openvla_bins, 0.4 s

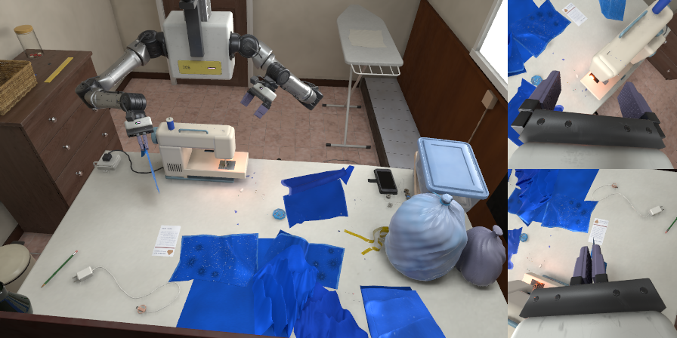R -411 -84 1297, 26 97 -4, -94 24 -25, 5. L -9 -249 1417, -61 77 18, -54 -57 62, 94. Base. Camera 1186, -1 -73 -69

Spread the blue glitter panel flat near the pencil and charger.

145 186 118 134 156 156 1 128 128 128 128 128 128 255 128 128 128
